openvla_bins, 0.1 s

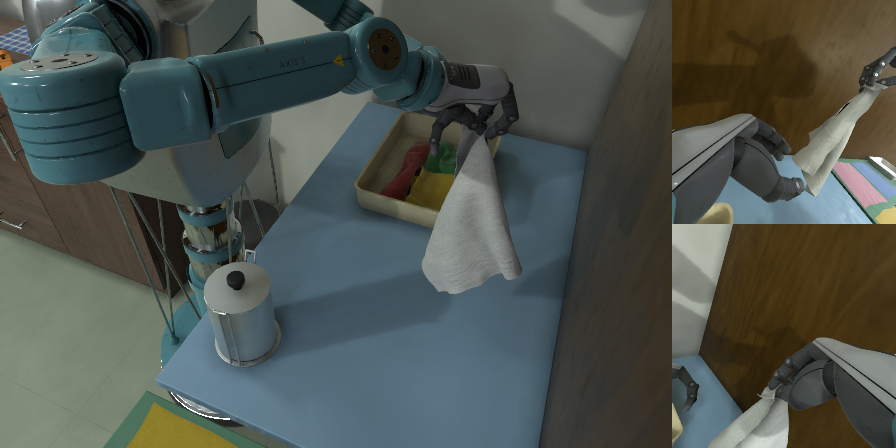R 192 -130 682, 33 40 85, 94 -21 -27, 0, tips 12 46 122, 26 47 123, 3 55 125. L 205 -125 924, -40 85 -35, -89 -28 35, 39, tips 15 -20 124, 21 -74 126, 4 -74 126. Base. Camera 1582, 0 -72 -70

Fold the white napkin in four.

127 125 125 131 131 130 0 128 128 128 128 128 128 128 128 128 127 129 127 125 125 129 103 128 128 128 128 128 128 128 128 128 128 128 128
